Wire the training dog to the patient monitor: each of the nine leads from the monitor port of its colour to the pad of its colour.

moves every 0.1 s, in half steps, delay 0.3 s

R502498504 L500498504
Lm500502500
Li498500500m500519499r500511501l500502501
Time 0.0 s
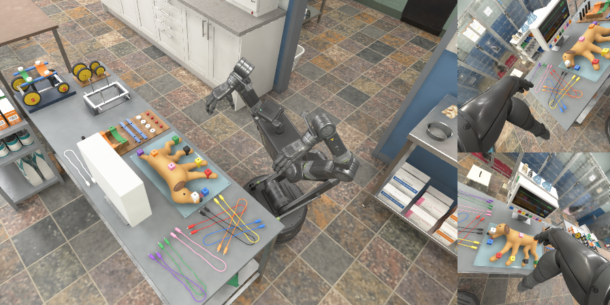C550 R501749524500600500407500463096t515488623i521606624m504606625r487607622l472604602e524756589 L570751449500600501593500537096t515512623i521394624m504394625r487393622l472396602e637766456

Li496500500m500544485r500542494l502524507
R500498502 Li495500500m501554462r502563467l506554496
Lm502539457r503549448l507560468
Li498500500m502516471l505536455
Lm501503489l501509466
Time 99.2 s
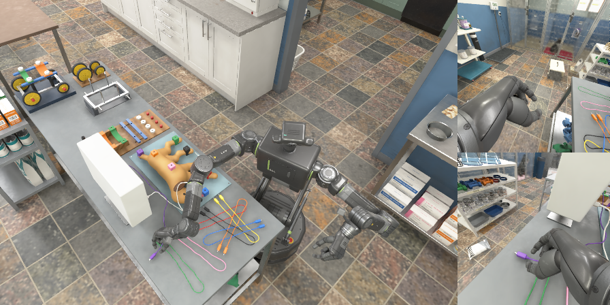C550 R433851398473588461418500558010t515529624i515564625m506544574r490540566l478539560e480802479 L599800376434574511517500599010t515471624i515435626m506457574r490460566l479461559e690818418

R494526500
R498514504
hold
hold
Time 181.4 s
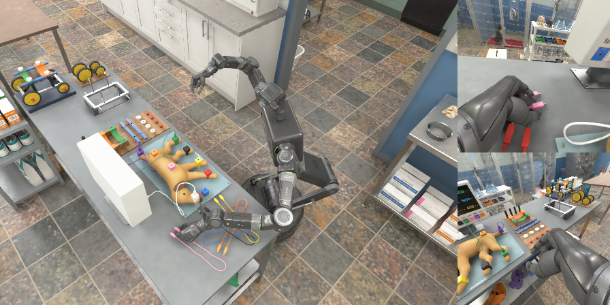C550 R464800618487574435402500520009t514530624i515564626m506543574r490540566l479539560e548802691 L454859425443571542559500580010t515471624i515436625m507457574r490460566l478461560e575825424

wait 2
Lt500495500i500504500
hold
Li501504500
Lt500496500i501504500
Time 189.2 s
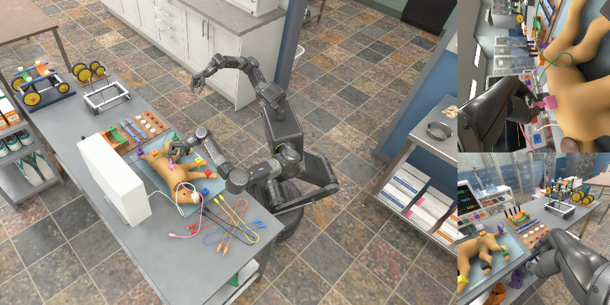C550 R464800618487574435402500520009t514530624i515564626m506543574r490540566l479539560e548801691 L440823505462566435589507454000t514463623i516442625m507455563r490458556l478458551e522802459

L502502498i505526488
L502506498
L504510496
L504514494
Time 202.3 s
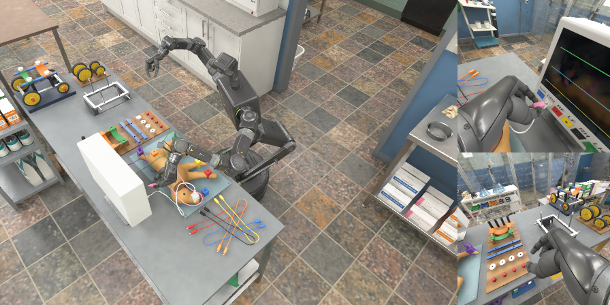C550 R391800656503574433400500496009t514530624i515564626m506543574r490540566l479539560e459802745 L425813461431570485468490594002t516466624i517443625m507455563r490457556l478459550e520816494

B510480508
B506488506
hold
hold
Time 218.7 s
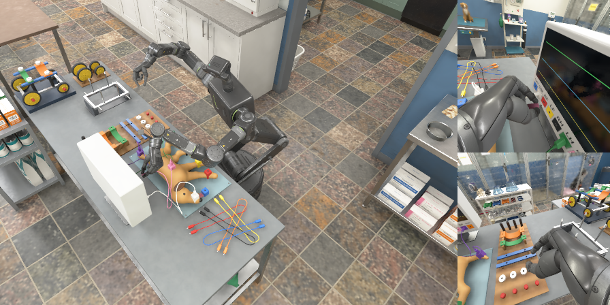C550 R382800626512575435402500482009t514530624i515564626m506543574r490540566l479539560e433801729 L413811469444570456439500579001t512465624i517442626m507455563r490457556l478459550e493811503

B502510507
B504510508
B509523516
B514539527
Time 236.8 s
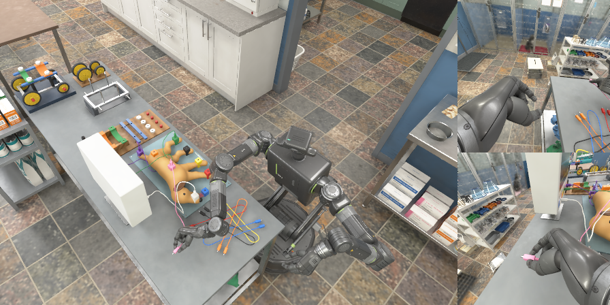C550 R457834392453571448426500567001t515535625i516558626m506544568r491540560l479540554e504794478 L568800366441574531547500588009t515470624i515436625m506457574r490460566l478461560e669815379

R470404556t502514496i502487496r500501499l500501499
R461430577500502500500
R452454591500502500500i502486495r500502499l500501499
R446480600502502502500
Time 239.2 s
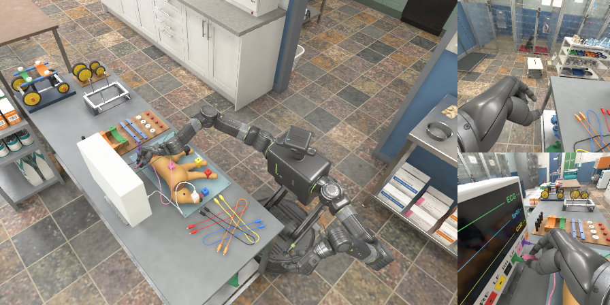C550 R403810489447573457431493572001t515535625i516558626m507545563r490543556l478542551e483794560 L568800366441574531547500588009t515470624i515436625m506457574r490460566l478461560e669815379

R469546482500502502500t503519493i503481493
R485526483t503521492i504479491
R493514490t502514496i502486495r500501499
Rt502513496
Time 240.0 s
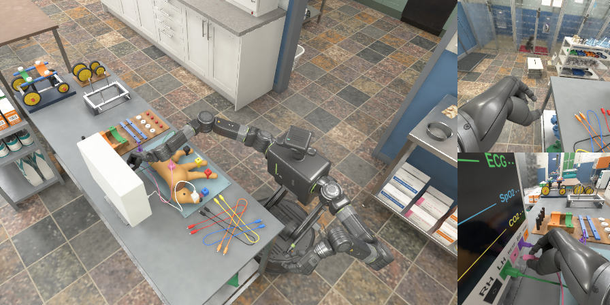C550 R386829494446573458432492573001t515535625i516558626m507545563r490543556l478542551e481800555 L568800366441574531547500588009t515470624i515436625m506457574r490460566l478461560e669815379

hold
R502498500
hold
R504498500
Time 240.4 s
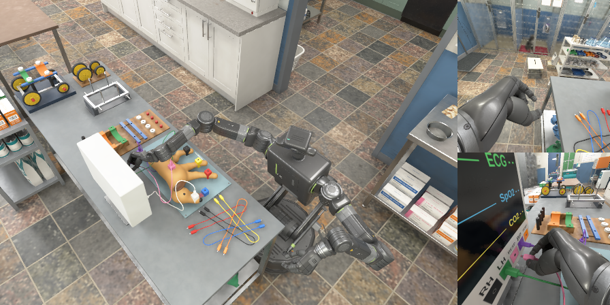C550 R386829494446573458432492573001t516535625i516558626m507545563r490543555l478542551e481800555 L568800366441574531547500588009t515470624i515436625m506457574r490460566l478461560e669815379

hold
hold
hold
R496494494
R491492489t500514496
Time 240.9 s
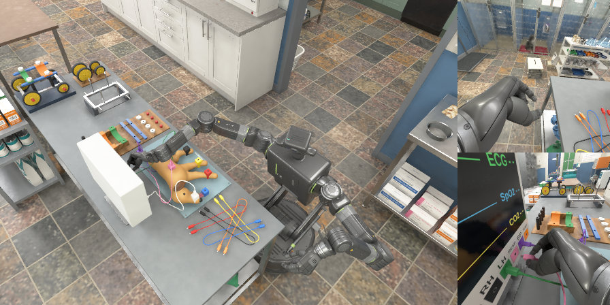C550 R386829493446573458432492573001t516535625i516558626m507545563r490543555l478542551e481800555 L568800366441574531547500588009t515470624i515436625m506457574r490460566l478461560e669815379

R489494487
R491496491
R493496492
R494496494
R493498492
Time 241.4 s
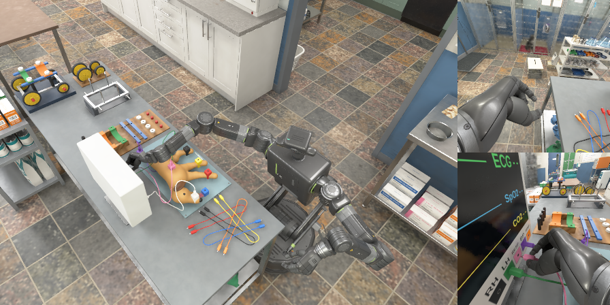C550 R384828492446573458432492573001t515535625i516557626m507545563r490543555l478542551e480800552 L568800366441574531547500588009t515470624i515436625m506457574r490460566l478461560e669815379

R495500490
Rt503517494i503484494
R498500494t503519493i503482493
R498500494500498500500t504521492i504479491
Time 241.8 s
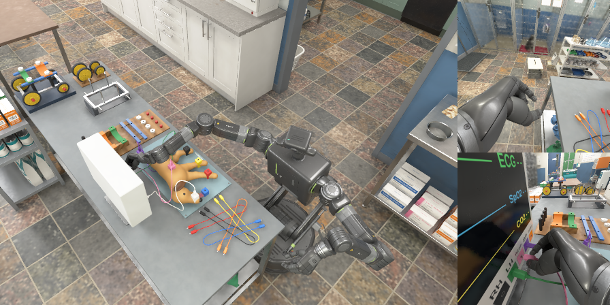C550 R383828491446573458433492573001t515535625i516558626m507545563r490543555l478542551e480800550 L568800366441574531547500588009t515470624i515436625m506457574r490460566l478461560e669815379

Rt505523491i505477490
Rt505525490i505474488
R499500492t506528488i506471486
R499500488
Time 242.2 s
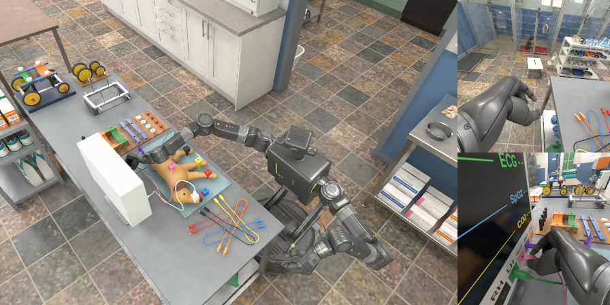C550 R382828490446573459433492573000t513536624i516558626m507545563r490543555l478542551e479800549 L568800366441574531547500588009t515470624i515436625m506457574r490460566l478461560e669815379

R499502482
R497502480
R495504478
R495502478
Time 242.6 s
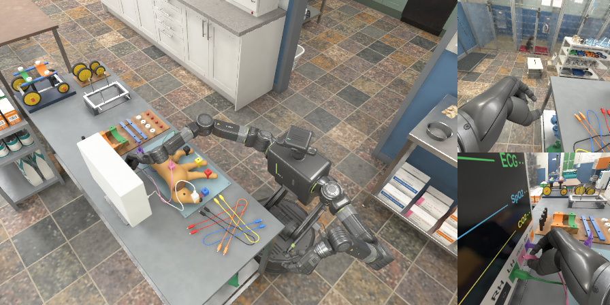C550 R382828490446573459433492573000t513536624i516558626m507545563r490543555l478542551e479800549 L568800366441574531547501588009t515470624i515436625m506457574r490460566l478461560e669815379

R496504476
R496504476
Rt506528488
R495506478
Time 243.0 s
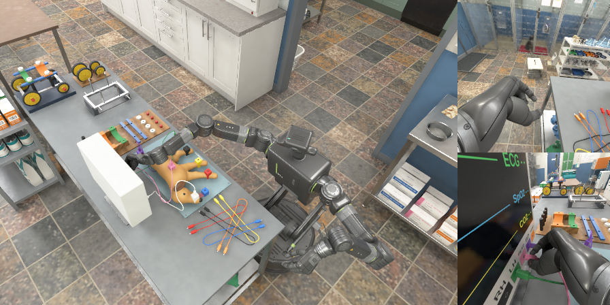C550 R382828489445573459433491574000t512537624i516558626m507545563r490543555l478542551e479800547 L568800367441574531547501588009t515470624i515436625m506457574r490460566l478461560e669815379

R493506480
R493504480
R495500480
R497498480
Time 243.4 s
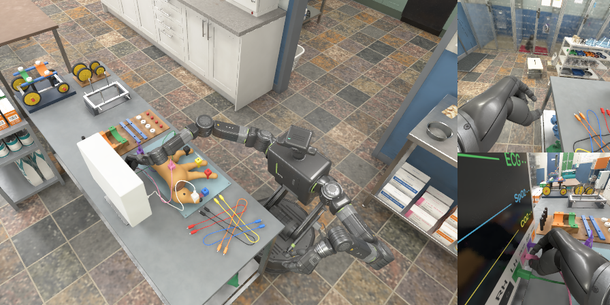C550 R382828489445573459433491574000t510538624i516559626m507545563r490543555l478542551e479800546 L568800367441574531547501588009t515470624i515436625m506457574r490460566l478461560e669815379

R499500480
hold
R499504482
hold
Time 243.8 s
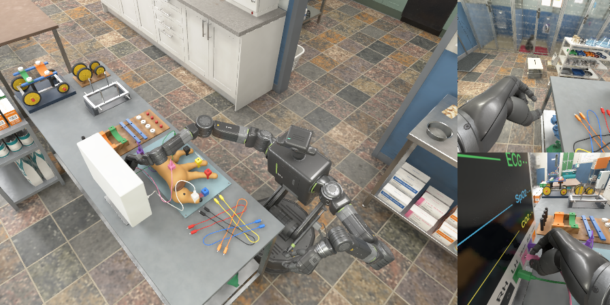C550 R381828489446573459433492574000t509538623i516559626m507545563r490543555l478542551e479800546 L568800367441574531547501588009t515470624i515436625m506457574r490460566l478461560e669815379

hold
R501500492500498500500t505514495i503484494
R502498500t499500500i500499500
R502496502t500499500i500501500
Rt500498500i500501500
R504498504t501498500i500501500
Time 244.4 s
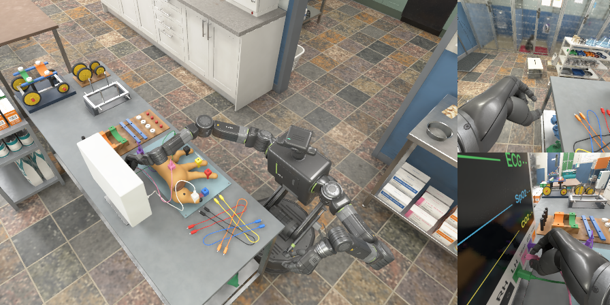C550 R381828489446573459433491574000t509538623i516560626m507545563r490543555l478542551e479800546 L568800366441574531547501588009t515470624i515436625m506457574r490460566l478461560e669815379

R507500508t501498500i500501500
R509502511t503494500i499504499m500499504r500498504l500499503
R509504509498498500500t504495501i499503499
Rt505496501i500502499m500499508r500498507l501498506
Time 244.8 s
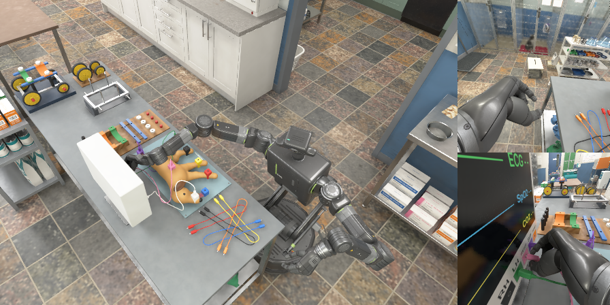C550 R382828488446573459432491573004t509535624i515562627m507545563r490543555l478542551e479800547 L568800366441574531547500588009t515470624i515436625m506457574r490460566l478461560e670815379

Rr500500504l500499503
R502498502i500499500m500501504r500500504l500500503
Rt501500500m500500502l500500502
Rm499500502r500500502
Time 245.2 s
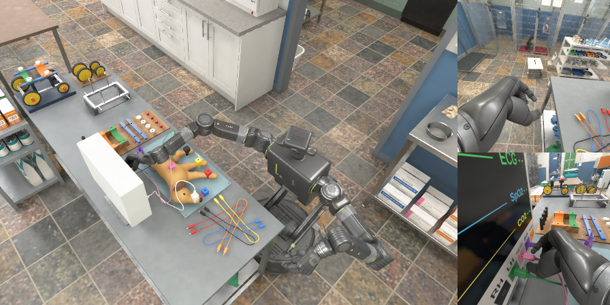C550 R383829490446573458432492573010t513530624i515565626m507543570r490541562l478540556e479800550 L568800366441574531547500588009t515470624i515436625m506457574r490460566l478461560e670815379

Rr500500502
Rm500500502l501500501
R500498502t501506500i501494500r500499501l501499501
R498498502502502502500
R498500502t500505500i501493500
Rt500500499i501494500
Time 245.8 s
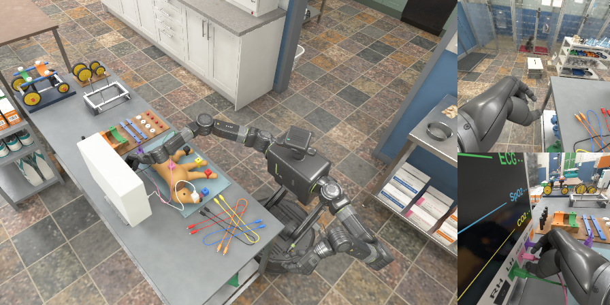C550 R383829490446573458432492573009t515530625i515564626m506543574r490541566l479540559e480800550 L568800366441574531547500588009t515470624i515436625m506457574r490460566l478461560e669815379

Rt500504499i500495499
Rt501511497i501491496m500500498r500500498l500501499
Rt502517495i502488494m500500497r500500497l500500497
Ri502487495m500500497r500500497l501500497
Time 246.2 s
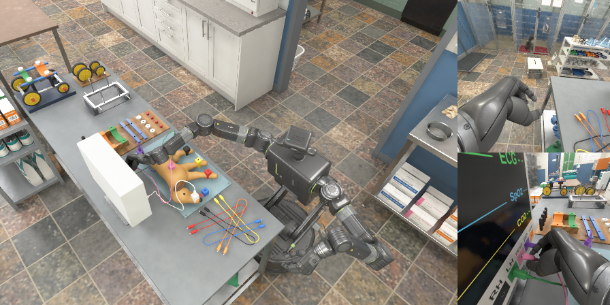C550 R382829490445573459433491573003t515532625i516558627m506543574r490540566l479539559e479800550 L568800366441574531547500588009t515470624i515436625m506457574r490460566l478461560e669815379

Rt502516495i502486495m500500497r500500497l501501497
Rt502515495m500500497r500500497l501501498
Rm500500497r500500497l500500498
Rt502518493i503483493m500500497r500500497l500500498
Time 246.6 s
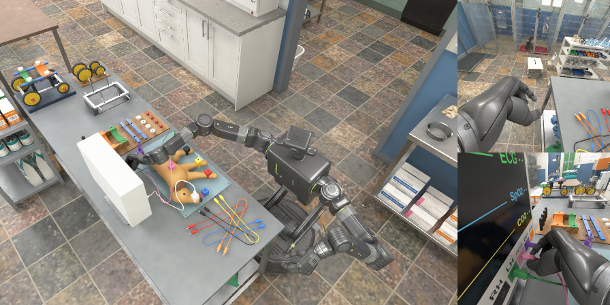C550 R382829490445573459433491573001t515535624i516558625m507544571r490540563l479539556e479800550 L568800366441574531547500588009t515470624i515436625m506457574r490460566l478461560e669815379

R500498496t504526489i505475488m500500497l500500498
R497500492t504528488i505473487m500500497r500501498l500501498
R497500490m500500497
R495502486m500500497r499501498l500501499
R495500484
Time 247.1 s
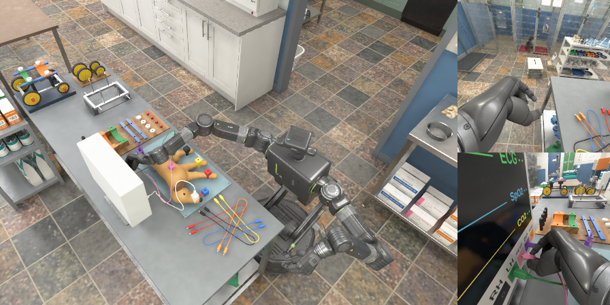C550 R382829490445573459433491573000t514535624i516557625m507544567r490540559l479540553e479800549 L568800366441574531547500588009t515470624i515436625m506457574r490460566l478461560e669815379

R495500482m500501498r500501499l500501499
R495502482
R495502480
R495504482t508526489r499501499
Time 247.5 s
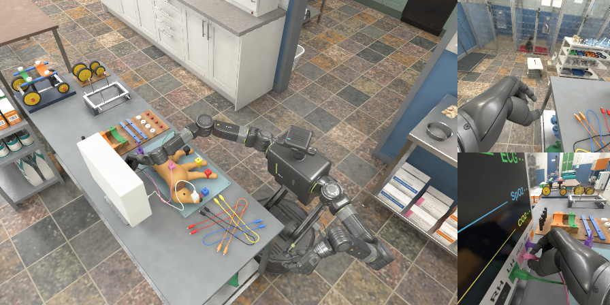C550 R382829490445573460433491574000t513536624i516558625m507544564r490541557l478541552e479801548 L568800366441574531547501588009t515470624i515436625m506457574r490460566l478461560e669815379

hold
R493504484
R493502484t510526489r500501500
R495500484t507526489
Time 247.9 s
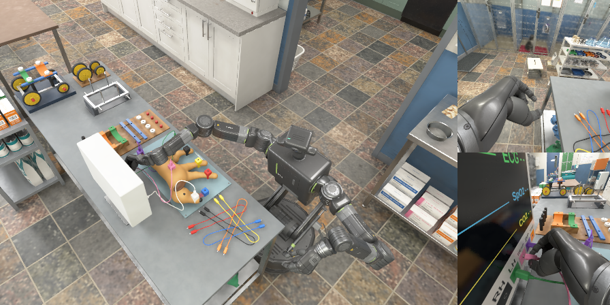C550 R381829490445573460434491574000t511537623i516558626m507545562r490542556l478542551e479801547 L568800367441574531547501588009t515470624i515436625m506457574r490460566l478461560e669815379

R495498482
R495500482
R497502484
hold
